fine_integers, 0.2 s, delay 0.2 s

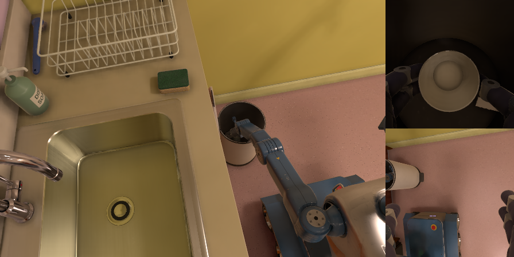R 517 -398 800, 26 25 -93, -2 -96 -27, 126, tips 0 -75 146, 12 74 147, -12 74 147. L 700 269 113, 30 2 -95, 9 -100 0, 59, tips 0 38 145, 12 -38 146, -12 -38 146. Camera 15 573 1641, 46 -4 -89, -22 -97 -7
51652,-39753,79987,-28514,803,-3792,12610,0,-7488,14559,1152,7362,14675,-1152,7362,14675,69962,26941,11298,-30902,-1475,-4816,5902,0,3826,14530,1152,-3796,14629,-1151,-3775,14636

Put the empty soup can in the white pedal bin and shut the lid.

51634,-39753,80010,-28510,807,-3807,12610,0,-7487,14560,1152,7360,14675,-1152,7360,14675,70044,26895,11299,-30907,-1472,-4819,6086,0,4048,14542,1152,-4008,14636,-1151,-3981,14639
